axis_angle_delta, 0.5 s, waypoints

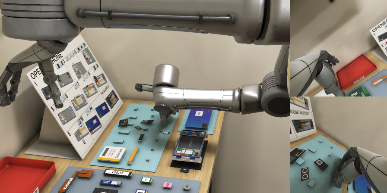R 482 -562 14, 6 -3 -100, -1 -100 3, 4, tips 17 36 123, 18 66 124, 6 47 80, -11 43 71. L 673 -26 310, 0 0 -100, -100 0 0, 104, tips 9 10 133, 25 -112 135, 6 -113 135, -11 -113 131. Base. Camera 195 876 736, 22 -89 -39, -97 -23 -2

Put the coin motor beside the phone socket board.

right position: 0.0 0.0 0.0; rotation: -0.14 -0.24 -0.96 0.5; gripper: 0.0; thumb: 0.2 0.9 0.0; index: 0.1 -0.9 0.0; middle: 0.1 0.0 -0.1; ring: 0.0 0.0 0.0
left position: 0.0 0.0 0.0; rotation: -0.70 -0.71 -0.02 0.1
base: 0.1 0.0 0.0
